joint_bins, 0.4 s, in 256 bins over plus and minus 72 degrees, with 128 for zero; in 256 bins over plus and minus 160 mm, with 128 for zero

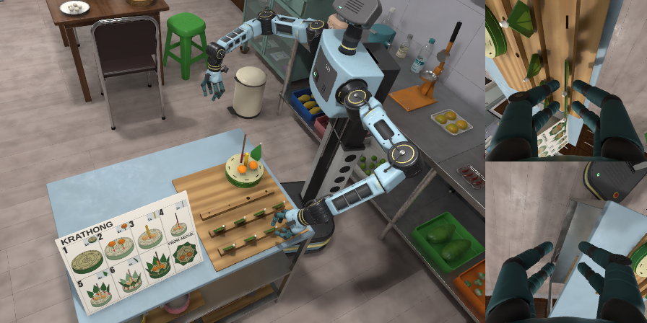R joints 70 55 -84 88 -95 72 86, 516 -261 953, 5 17 -98, -59 80 11, 36, tips 19 -26 131, 19 26 131, -19 26 131, -19 -26 131. L joints 59 104 -98 103 -54 31 81, 360 477 920, 40 -30 -87, -27 86 -43, 18, tips 19 17 131, 19 -17 131, -19 -17 131, -19 17 131. Torso joints 801. Base. Camera 749 1115 2076, -20 -63 -75, -98 18 11

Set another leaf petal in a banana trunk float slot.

128 128 128 128 128 128 128 82 128 128 128 128 128 128 128 128 128 128 128 128 125 119 123 124 130 119 127 18 128 126 127 128 132 127 128 130 127 128 124 127 128 128 128 128
